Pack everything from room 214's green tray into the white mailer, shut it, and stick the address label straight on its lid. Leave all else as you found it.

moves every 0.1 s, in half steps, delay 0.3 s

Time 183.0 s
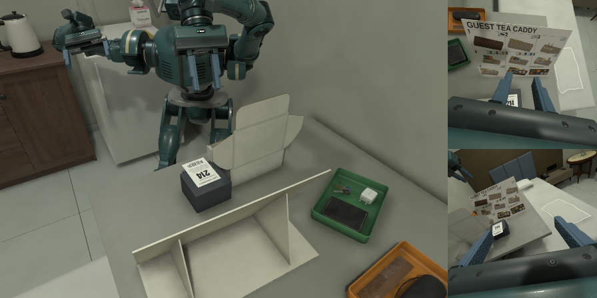C539 R394589471535530411406512467110e328605569 L489573393515578439404498474036e524560482

L588562505502484500505
L586560505502484500500
L586560505502482500506
L586562505502482502500
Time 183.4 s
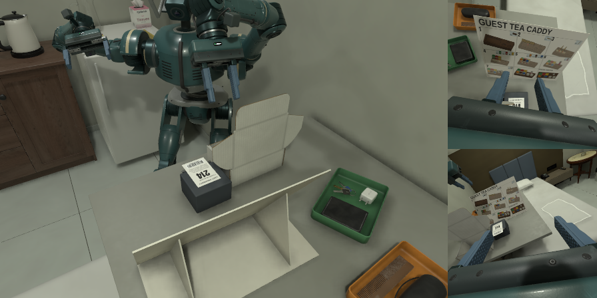C539 R394589471535530411406512467110e328605569 L501582394519578441406498467047e535562483

L586562505502484500505
L586562501502484500500e548522512
L586562499504484500503
L586560497502482500500
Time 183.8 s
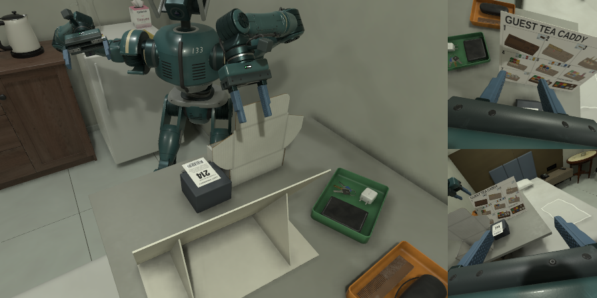C539 R394589471535530411406512467110e328605569 L519594395526579444411498455058e549566485

L584562493502482500500
L584560489502484500500e534546497
L586560485502484502500e530546495
L585562481502484502500
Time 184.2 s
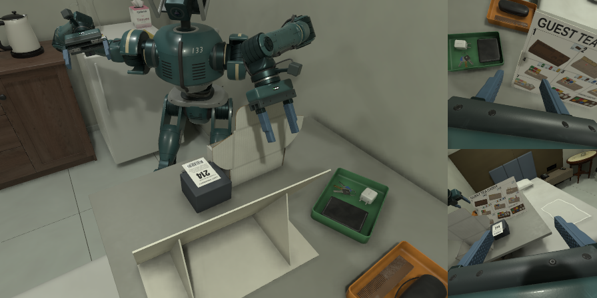C539 R394589471535530411406512467110e328605569 L538607395532580449417498445066e559572487

L581560479502484500500
L581560479502484500500
L583560479502484500500e507544486
L583562479502482500500
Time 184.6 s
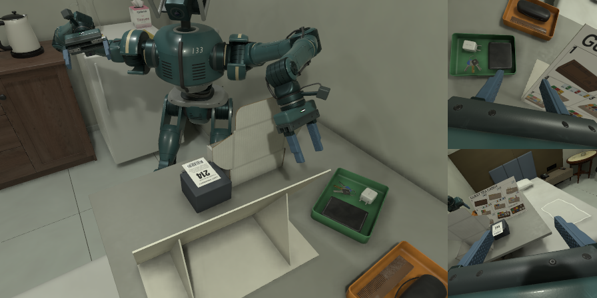C539 R394589471535530411406512467110e328605569 L556620392537581455424498435066e565580486

L583562479500482500500
L581560479500484500500
L577556481502486500500
L548534488500490500500
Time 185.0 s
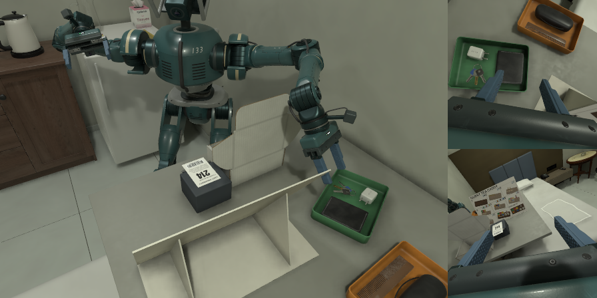C539 R394589471535530411406512467110e328605569 L573633388542582461432500426066e566589483

L516512495
hold
hold
L506532504506500508535
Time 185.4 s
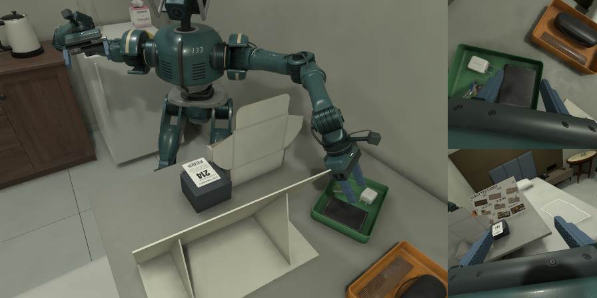C539 R394589471535530411406512467110e328605569 L588644384546582466440500420066e563596478

L510562510513500514500
L510572506
L504562498502500504500
L502548496
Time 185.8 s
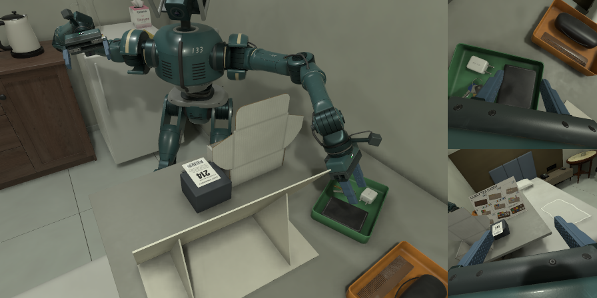C539 R394589471535530411406512467110e328605569 L588646384544583467441500420070e562597478

L502534498
L498522496
L496514494
L496516494
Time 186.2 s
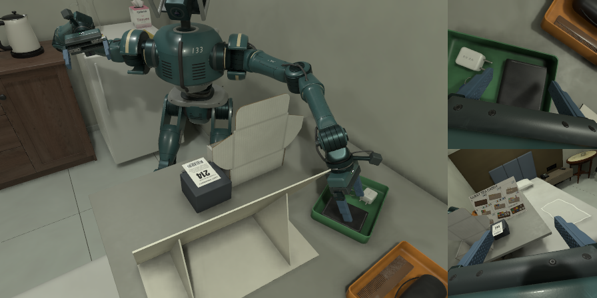C539 R394589471535530411406512467110e328605569 L590660385540587470441500420101e561604476

L498520498
L502516506
L506508510
L506504508
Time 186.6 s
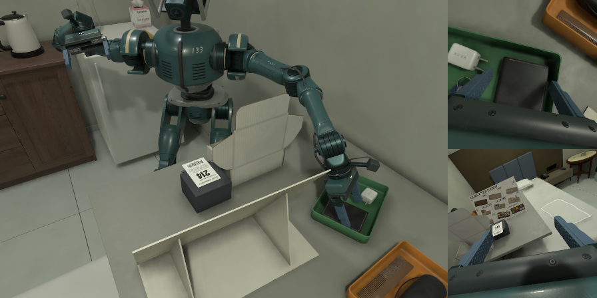C539 R394589471535530411406512467110e328605569 L589664384540587470441500420101e559606474

L504506502
L502506500
L500504500
hold
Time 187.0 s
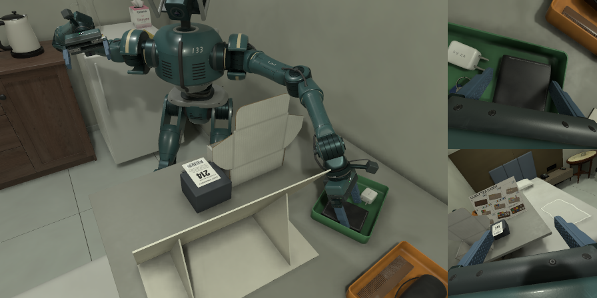C539 R394589471535530411406512467110e328605569 L590666385540587470441500420101e561607476

L500500500500500500460
L500500500500500500460
L500500500500500500460
L500500500500500500460
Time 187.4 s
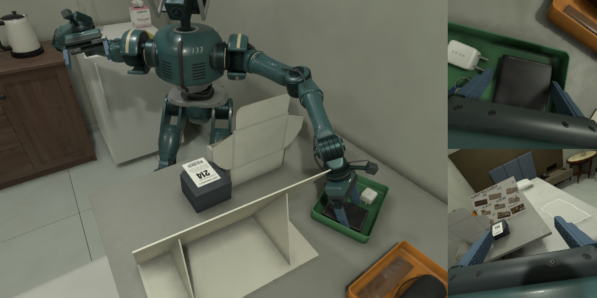C539 R394589471535530411406512467110e328605569 L590667385540587470441500420101e561607475

L500500500500500500490
L500500500500500500490
L500500500500500500490
L500500500500500500490
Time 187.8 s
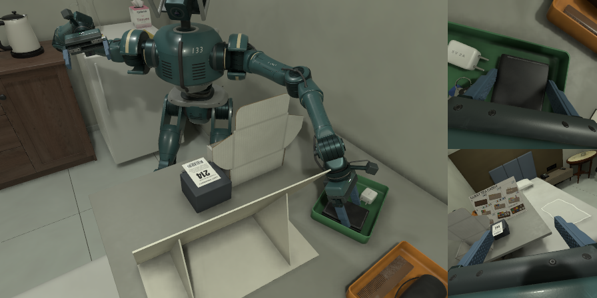C539 R394589471535530411406512467110e328605569 L590667385540587470441500420087e561607475

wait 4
L498462502
L494424504
L488400508
L482398513500502500500
L479396517500504500500
L475394521500504500500
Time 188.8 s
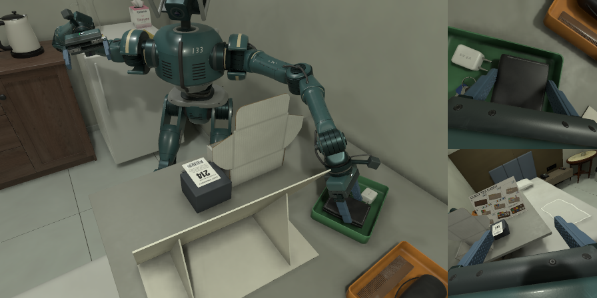C539 R394589471535530411406512467110e328605569 L590660385540587470441500420087e562604477

L469396523502504500500e503446520
L469396523502504500500
L467398525500504500500
L465400527500504500500
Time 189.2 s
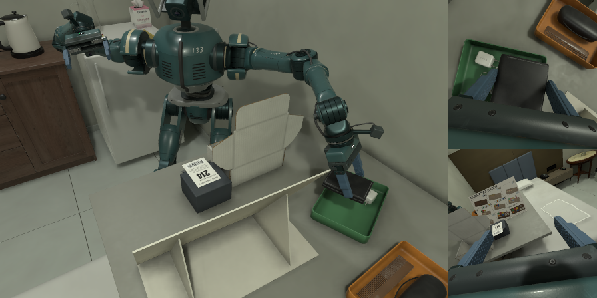C539 R394589471535530411406512467110e328605569 L586638389540586469439500421087e565593481

L463400529500504500500
L459402532500506500500
L455404534500506500500
L453406536500506500500
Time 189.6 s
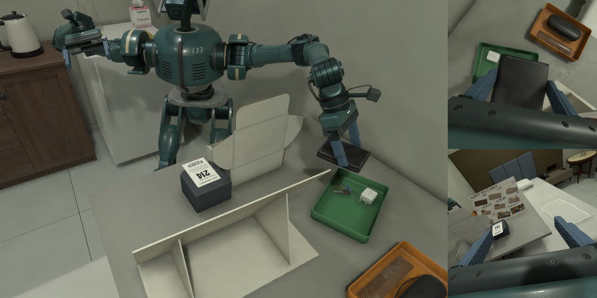C539 R394589471535530411406512467110e328605569 L579616394539587468437500423087e565583485

L451410538
L448414542500506500500
L444416546500506500500
L440422548502506500500e479458521
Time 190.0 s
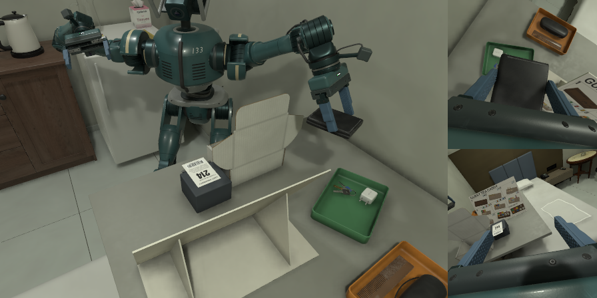C539 R394589471535530411406512467110e328605569 L569596401538586467433500425087e564575489

L434428550502508500500e479458521
L430436555500508500500e485464523
L428450559500508502500e491470524
L422464561500508502500e491466530
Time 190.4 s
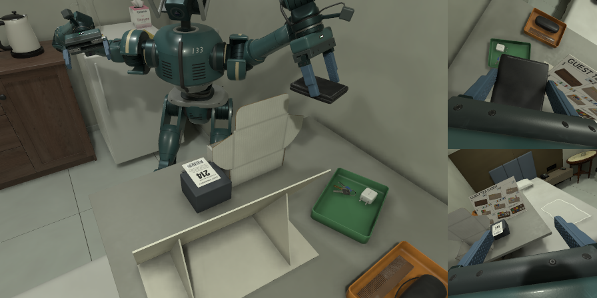C539 R394589471535530411406512467110e328605569 L558578411536586465430500428087e560567492

L418484565500510500500e497472532
L418506565500510500500e507486526
L426536559502510500500e517502515
L434560552502510500500e522510509
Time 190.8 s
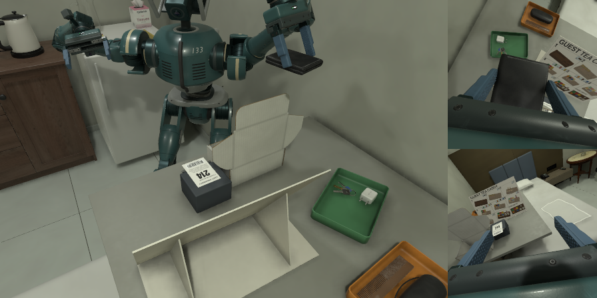C539 R394589471535530411406512467110e328605569 L542567423534587463426500433087e558559498

L446580544502510502500e528520505
L455592536500510502500e528524501
L467602525500508502500
L475606519502508502500
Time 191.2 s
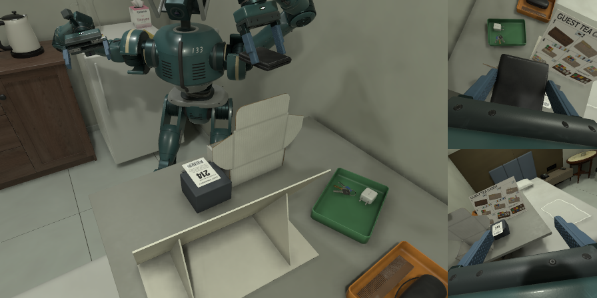C539 R394589471535530411406512467110e328605569 L526573435532586461421501438087e560558502

L482606513502506502500
L488608508500506500500
L492610504500506500500e518532487
L498610500500506500500e517538483
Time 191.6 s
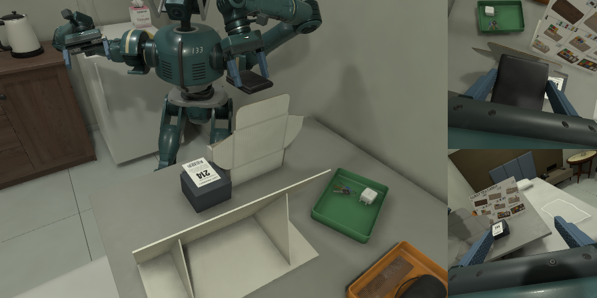C539 R394589471535530411406512467110e328605569 L518594441529586459418500443087e566564501

L502608498e517544481
L504610496500504502500e515546481
L506608494500506500500e511542482
L506600494500506500500e509538482
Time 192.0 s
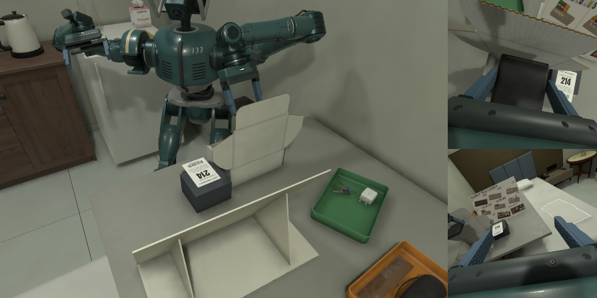C539 R394589471535530411406512467110e328605569 L517617442527586458415500447087e570572498

L504564498e506524490
L502522500
hold
hold
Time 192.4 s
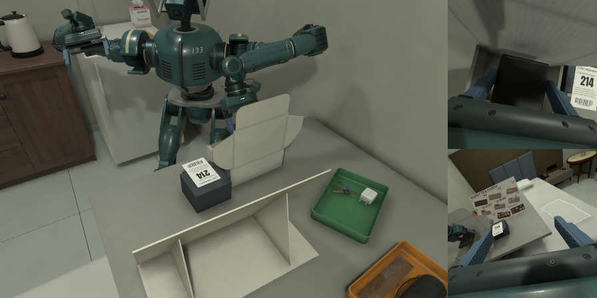C539 R394589471535530411406512467110e328605569 L518640441525586457414500450087e573581494

hold
hold
L510536492
L519574483500502500500
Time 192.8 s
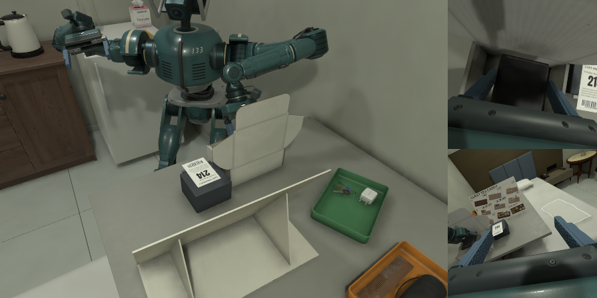C539 R394589471535530411406512467110e328605569 L518643441525587457413500450087e573582494

L517598485e509558482
L508596496
L500572500
L500544502500500500500
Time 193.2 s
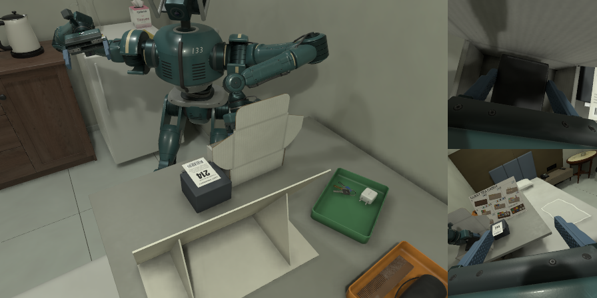C539 R394589471535530411406512467110e328605569 L521653439525587457413500451087e574585493

L500520500e500522494
L500508500500500500517e504520498
Le502510500
hold
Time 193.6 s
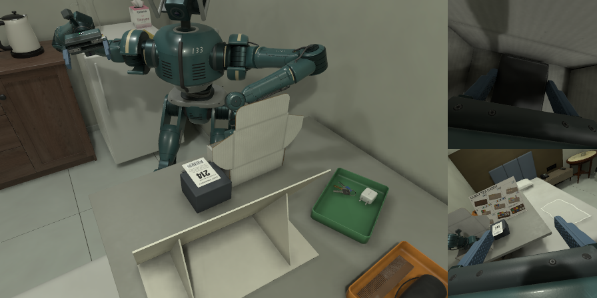C539 R394589471535530411406512467110e328605569 L521667439525587457413500451087e574594489

hold
hold
hold
L500454500
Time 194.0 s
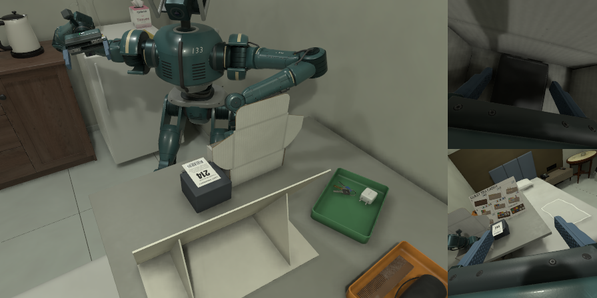C539 R394589471535530411406512467110e328605569 L521667439525587457413500451104e574596489

L500408500
L500386502
L498386502
L496388502502498500500e493454514
L494388502502494500500
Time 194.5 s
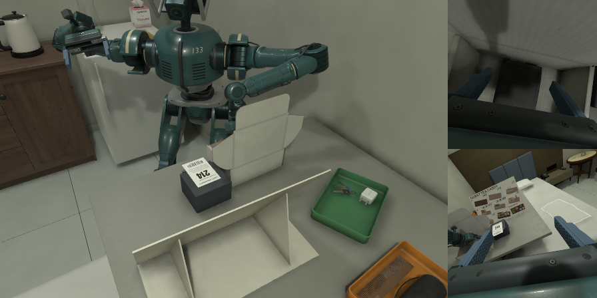C539 R394589471535530411406512467110e328605569 L521655439525587456413500451104e575593491

L492386502500494500500
L496390502500494500500
L502388500502492500500
L508390498502490502500e482456511
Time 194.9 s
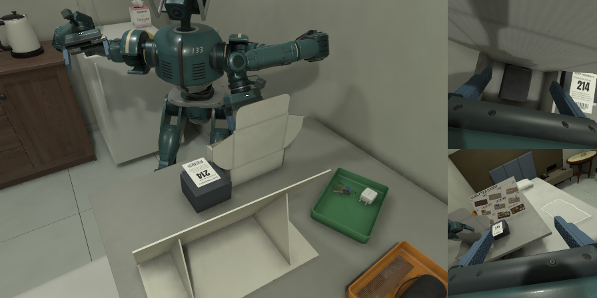C539 R394589471535530411406512467110e328605569 L520631439525587458414500449104e575585495

L520390493502490502500e485456517
L534398487502490500500e485454523
L553414478502488500500e493466522
L571430471500486502460e501484518
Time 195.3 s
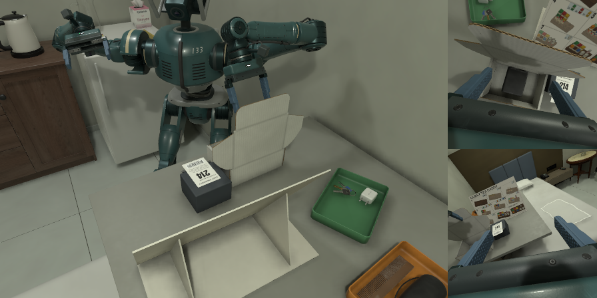C539 R394589471535530411406512467110e328605569 L521607439527588460417499444104e571576496

L589462467500484502460e512506512
L599490462502486502460e520518509
L601518460502486500462
L599538460500488500500
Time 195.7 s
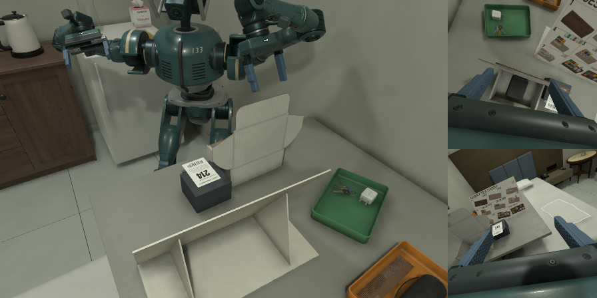C539 R394589471535530411406512467110e328605569 L531591435529588463422500438099e570569500

L593552463500490500500
L587560465502490502500
L583568467502490502500
L579574469500490500500
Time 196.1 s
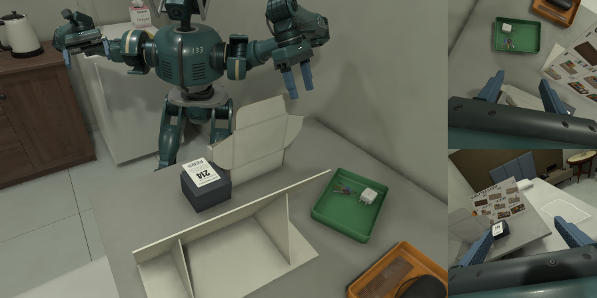C539 R394589471535530411406512467110e328605569 L554595427532589468429499430058e575575502

L577580471500490500500
L573582473500492500500e514528503
L569584473500492500500
L565586474500492500500
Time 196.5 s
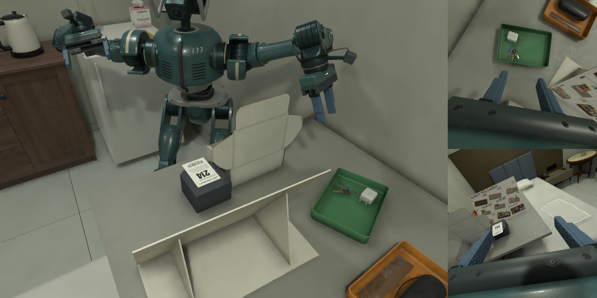C539 R394589471535530411406512467110e328605569 L571609420533590471434500425052e580583502

L561592476502492502500
L557594478500492502500
L553596480500492500500
L549590482500492500500
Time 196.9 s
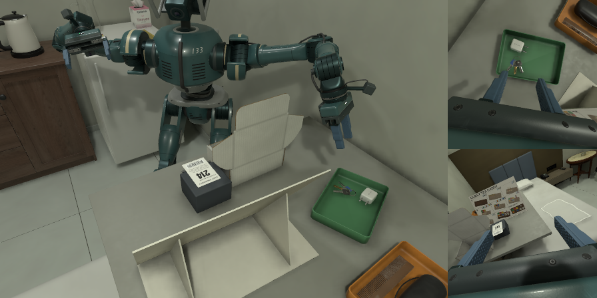C539 R394589471535530411406512467110e328605569 L586627414534590474439500421052e582590502

L532558489
L510520496
hold
hold
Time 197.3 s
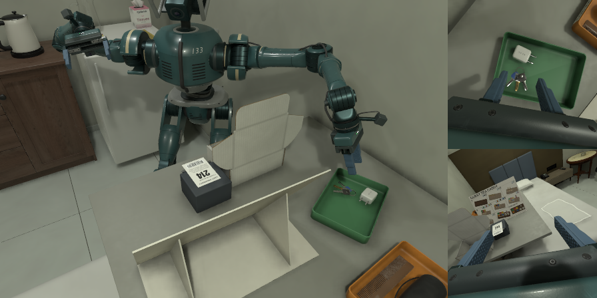C539 R394589471535530411406512467110e328605569 L597647410535591477444500417052e582596499

L506536496494500492500
L512572494489500486500
L512588494494500488500
L508576492
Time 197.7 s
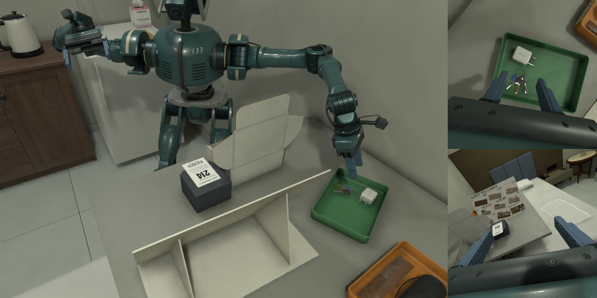C539 R394589471535530411406512467110e328605569 L597648410535590476444500417052e582597499

L506558494
L506540498
L502518500
L500506500
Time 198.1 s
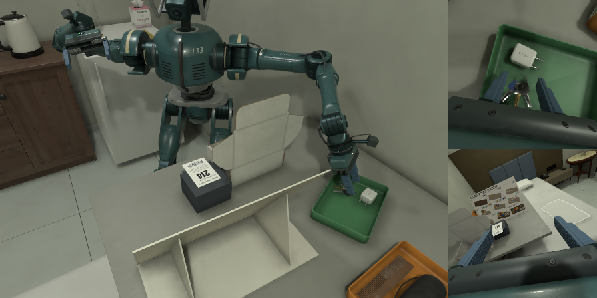C539 R394589471535530411406512467110e328605569 L600665408541587472444501417052e582602498

hold
L500500500500500500460
L500500500500500500460
L500500500500500500460
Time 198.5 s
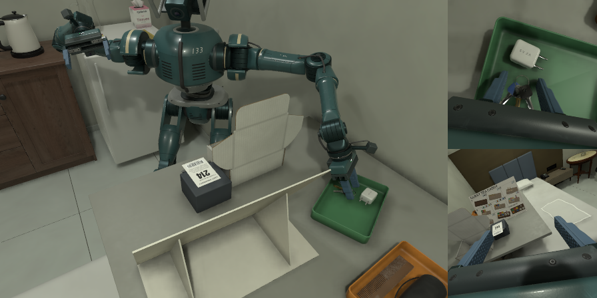C539 R394589471535530411406512467110e328605569 L600669408541587472443500418052e582603497

L500500500500500500463
hold
hold
hold
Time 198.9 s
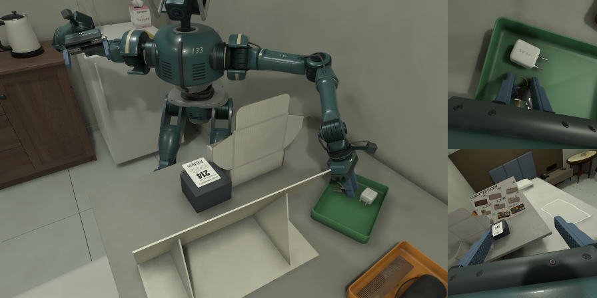C539 R394589471535530411406512467110e328605569 L600668408541587472443500418027e582603497

hold
L500464500
L498426500
L488404502
L478404507500502500500
L470402509500504500500
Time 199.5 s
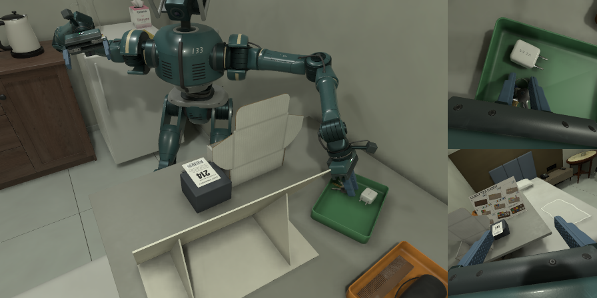C539 R394589471535530411406512467110e328605569 L600666408541587472443501418024e582603497

L466400511500506500500
L462400511500506500500
L458402514500506500500
L452404514500504500500e490462500
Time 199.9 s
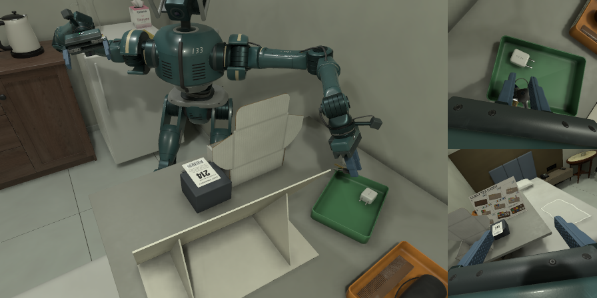C539 R394589471535530411406512467110e328605569 L596646409541587471442500418024e583598500

L449406516500506500500
L447410518500506500500
L443412518500506500500
L439416518502506500500
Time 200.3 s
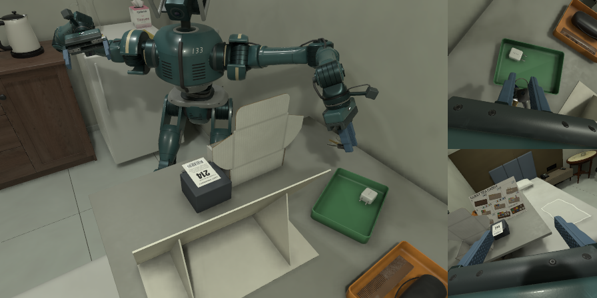C539 R394589471535530411406512467110e328605569 L587625412539587469439500421024e582592502

L433420520502508500500
L429424523500508500500
L425430525500508500500e474458497
L419436527500508500500
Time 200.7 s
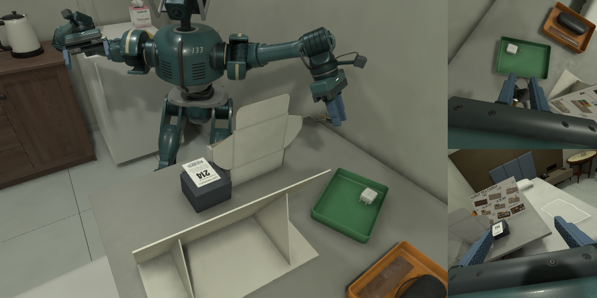C539 R394589471535530411406512467110e328605569 L575607416538587468435500424024e579585500

L413444529500508500500e468452499
L409456529500508500500e468452501
L405470531500510500500e468456501
L401488532500512500500e470460503
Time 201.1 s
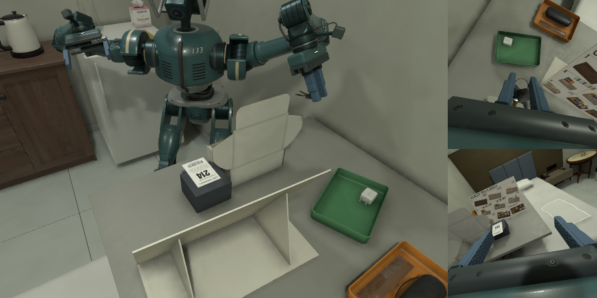C539 R394589471535530411406512467110e328605569 L559591421536587465431500428024e574576499

L401506532502512502500e472468501
L407528529502512502500e480482495
L415548527500512500500
L427568523500510500500
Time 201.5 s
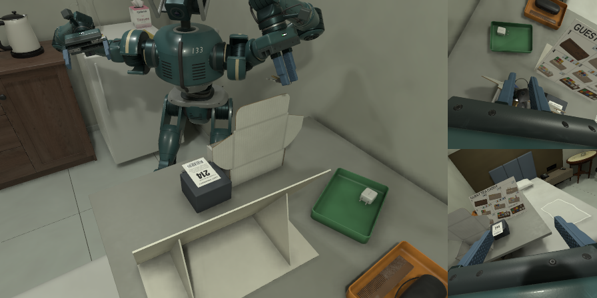C539 R394589471535530411406512467110e328605569 L539585428534586463426500433024e567567500

L439582520500510502500
L455592516500510502500
L468598511500510502500
L478604507500510500500e507528484
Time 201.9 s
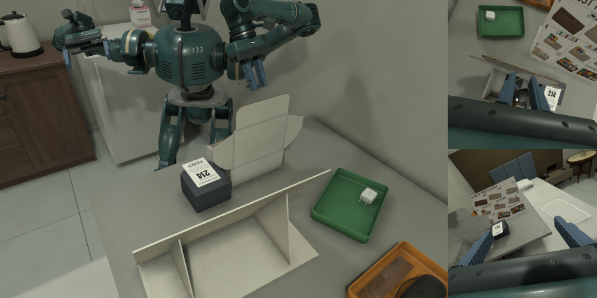C539 R394589471535530411406512467110e328605569 L521594433531586460421501439024e564565498

L488604502502508500500e509534482
L496606500502508500500e513544480
L504606498500506502500e515546481
L508606498500506500500e515542485
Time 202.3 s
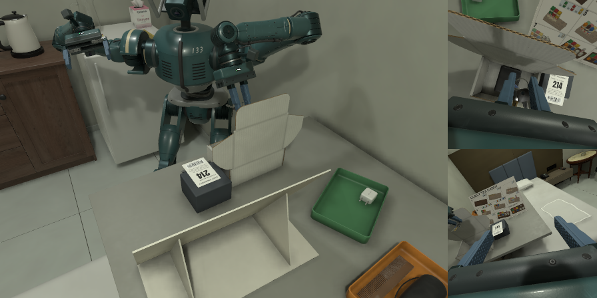C539 R394589471535530411406512467110e328605569 L513615436528586458417500445024e565570494

L510598498500506500500e512538488
L506560498
L502520500
hold
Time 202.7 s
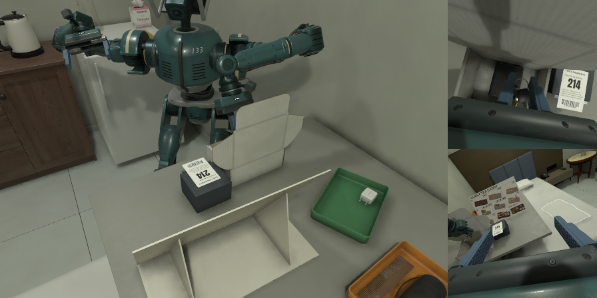C539 R394589471535530411406512467110e328605569 L514637435526587457414500449024e568579490

hold
L500530498
L500558498
L500574498
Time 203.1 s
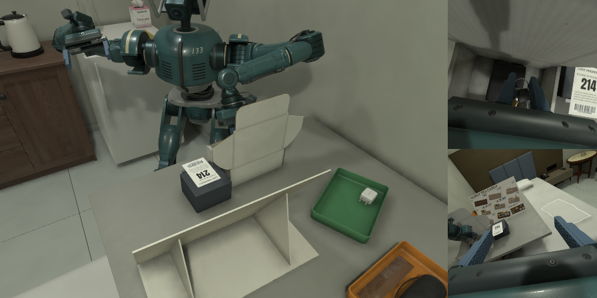C539 R394589471535530411406512467110e328605569 L514645435525587457413500450024e569582489

L500570500
L500556500
L500540500e494510490
L500520500
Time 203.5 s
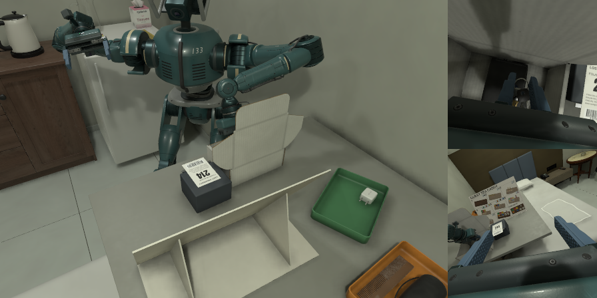C539 R394589471535530411406512467110e328605569 L514655435525587457413500450024e568586486

L500506500500500500522
hold
hold
hold
